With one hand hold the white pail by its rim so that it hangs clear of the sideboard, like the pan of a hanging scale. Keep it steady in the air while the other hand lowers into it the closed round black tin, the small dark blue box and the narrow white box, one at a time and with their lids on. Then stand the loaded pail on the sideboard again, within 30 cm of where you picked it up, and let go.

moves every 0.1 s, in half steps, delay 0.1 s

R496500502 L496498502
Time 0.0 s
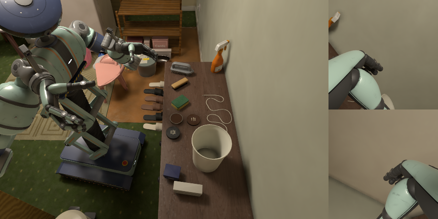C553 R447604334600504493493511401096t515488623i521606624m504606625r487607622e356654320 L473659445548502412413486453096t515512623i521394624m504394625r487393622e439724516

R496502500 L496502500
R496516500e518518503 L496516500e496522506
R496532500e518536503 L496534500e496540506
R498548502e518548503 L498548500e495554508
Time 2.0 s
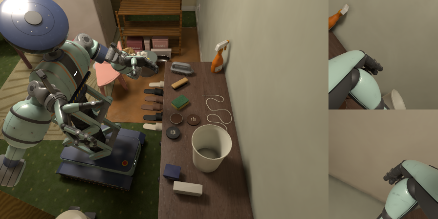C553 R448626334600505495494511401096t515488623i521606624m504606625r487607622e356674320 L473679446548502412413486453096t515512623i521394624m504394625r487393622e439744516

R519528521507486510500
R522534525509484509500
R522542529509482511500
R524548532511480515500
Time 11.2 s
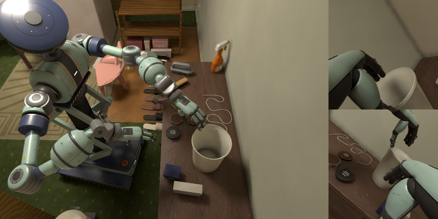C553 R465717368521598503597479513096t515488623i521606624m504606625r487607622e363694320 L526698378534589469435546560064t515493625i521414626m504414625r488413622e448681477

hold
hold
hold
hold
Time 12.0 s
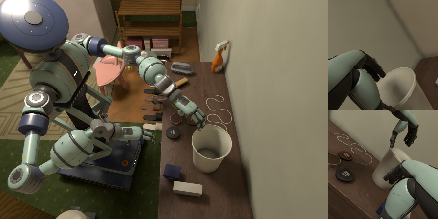C553 R466717368520598502597479513096t515488623i521606624m504606625r487607622e363694320 L526698378534588468435547559064t515493625i521414626m504414625r488413622e448681478

L492518501
L494536498e486514467
L496548498e486518465
L496546502
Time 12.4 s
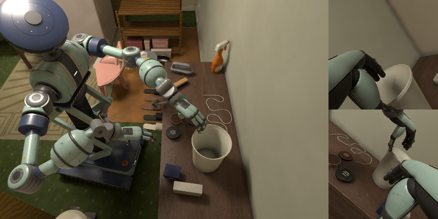C553 R465717368520598502597479513096t515488623i521606624m504606625r487607622e363694320 L527704377534589468434546560064t515493625i521414626m504414625r488413622e448682477

L490550503
L488550505
L490548505
L490550507502500500500t500499500i500501500m500502500r500502500
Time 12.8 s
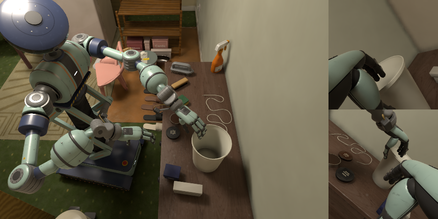C553 R465717368520598502597479513096t515488623i521606624m504606625r487607622e363694320 L528714376534588468434547559064t515493625i521414626m504414625r488413622e447687476

L490546507t500496500i500505500m500505500r500505500
L489538509t500492500i500508500m500508500r500508500
L487522509t500490500i500510500m500510500r500510500
Lt500489500i500511500m500511500r500511500
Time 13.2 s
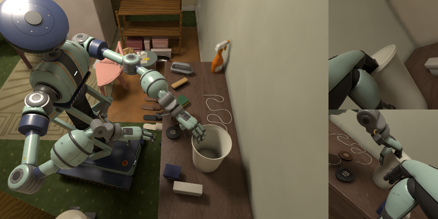C553 R466717368520598502597479513096t515488623i521606624m504606625r487607622e363694320 L528723376534589469434546560056t515489625i521418626m504419625r488418622e446692474

Lt500490500i500511500m500512500r500511500
R496498500 Lt500490500i500511500m500512500r500511500
Lt500497500i500506500m500505500r500505500
Lt500496500i500506500m500505500r500505500
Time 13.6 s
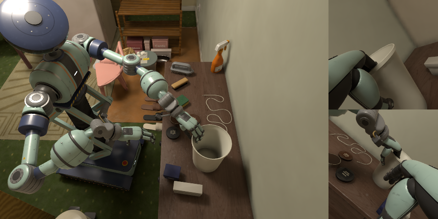C553 R465717368520598502597479513096t515488623i521606624m504606625r487607622e363694320 L528724376534589469434546560030t515477625i521431626m504433626r488431622e446693474

Lt500495500i500506500m500505500r500505500
Li500506500r500505500
Lt500494500i500500499m500506500r500505500
Lt500494500m500506500r500505500
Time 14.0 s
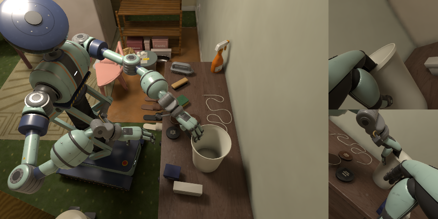C553 R465717368520598502597479513096t515488623i521606624m504606625r487607622e363694320 L528724376534589469434546560016t515471625i521439626m504440626r488438622e446693474

Lt500494500i500498500m500506500r500505500
Lt500494499m500506499r500506500
Lt500494499i500499500m500505499r500506500
Lt500495500i500499500r500506500
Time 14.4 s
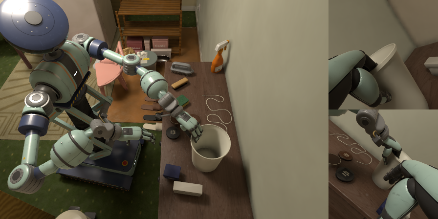C553 R465717368520598502597479513096t515488623i521606624m504606625r487607622e363694320 L528724376534589469434546560007t515464624i521437626m504447625r488444622e446693474

Lt500496500m500499500r500502500
Lt500493497i500505499m500502499r500502499
Lt501484493i500511497m500506497
Lt502478489i499515495m501509495r500503498
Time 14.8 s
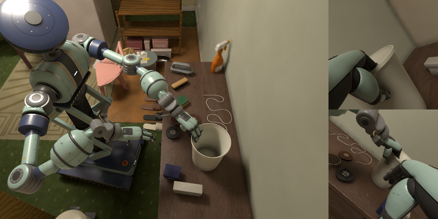C553 R465717368520598502597479513096t515488623i521606624m504606625r487607622e363694320 L528724376534589469434546560002t515460624i521439625m504447625r487447622e446693474

Lt502480491r501504498
Lm501509495r501505498
Lm500509496r501504499
Lr500502499
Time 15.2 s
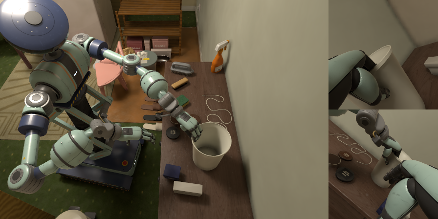C553 R465717368520598502597479513096t515488623i521606624m504606625r487607622e363694320 L528724376534589469434546560000t516458623i520442624m505448625r488449621e446693474

Lr500502499
hold
hold
hold
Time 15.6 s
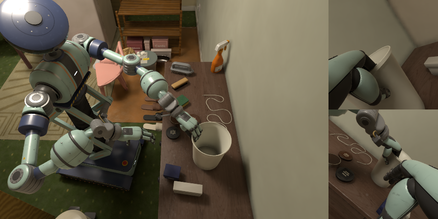C553 R465717368520598502597479513096t515488623i521606624m504606625r487607622e363694320 L528724376534589469434546560000t516458623i520442624m504449625r487449621e446693474

hold
L485474513
L485454517500502500500
L482450529498504498500t500481491i500511496
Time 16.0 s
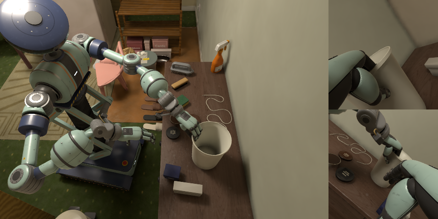C553 R465717368520598503597479513096t515488623i521606624m504606625r487607622e363694320 L528721376534589469434546560000t516458623i520442624m504449625r487449621e447692474

L475464544498506498500
L472472558500508500500e531496568
L467482572500510500500e530498586
L462490585500510500500e529506598
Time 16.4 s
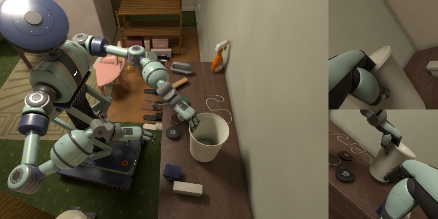C553 R466717368520598503597479513096t515488623i521606624m504606625r487607622e363694320 L525714385533589467438546563000t516458623i520442624m504449625r488450621e453689488

L458496595500512500500e521512607
R498498502t500501500i500499500m500499500r500499500 L455494601500514500500
R509508513500498502500t500503501i500498501r500497500 L455494605500516502500
R524520526498496506500t500514503i500492502m500495500 L453494605500516502500
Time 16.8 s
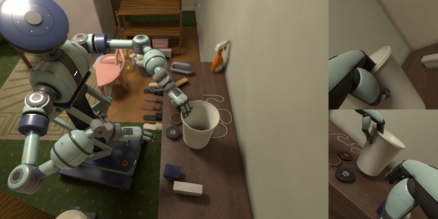C553 R466717368520598503597479513096t515489623i521605624m504606625r487606622e363694320 L517712405531588464444547568000t516458623i520442624m504449625r488450621e458689513

R541534541499494508500t500501500i500499500m500498500 L455492605500516502500t499481491m500509495r500501500
R554542553497494510500e603518535 L455494605500516502500e483500601
R560548560497492512500 L455492603500516500500e476496598
R562548562497492512500i500501500 L455492603500516500500e470498594
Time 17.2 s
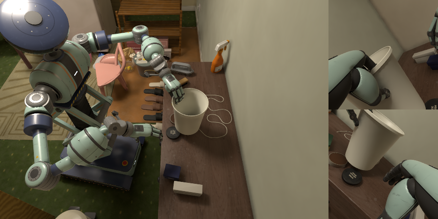C553 R475725377513599502598487518096t515492624i521603625m504603625r488604622e376697323 L508711426526588461451547574000t516458623i520442624m503450625r487449621e455690538

R562552564497492512500t500499500 L455490603498516502500e464500591
R562552564497492512500 L455492605498516502500
R562550564497492512500 L455492605500516500500
R560550562497492512500 L455492603500516500500
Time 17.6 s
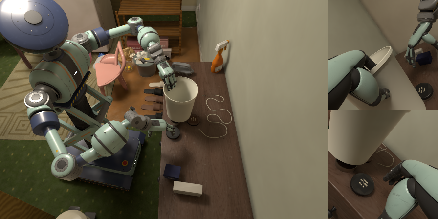C553 R489736390503600501597497524096t515490624i521603625m504604625r488604622e395700333 L499710448522588458460547578000t516458623i520442624m502450625r487449621e446689560

R558550560497492512500 L457490601500516500500
R556548556497494512500 L458490597498514500500t499481492r501502499
R543536547497496508500 L465492578498512500500
R530524534498496504500 L476494558500508502500
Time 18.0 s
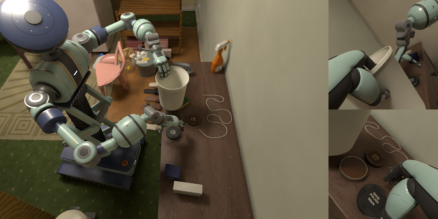C553 R501747402493600498595507529096t515490624i521603625m504604625r488604622e411703348 L490708468518588456468547582000t516459623i520442624m502450625r488449621e433690577

R515512517 L486494531500506502500
R502504504500500500500
hold
hold
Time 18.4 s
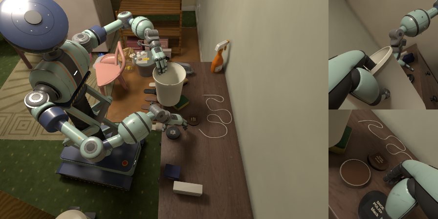C553 R505749405491600497595509530096t515490624i521603625m504604625r488604622e415704354 L488708474515589456470547583000t515459623i520442624m502450625r488449621e427691582

hold
hold
Lt498481491
hold
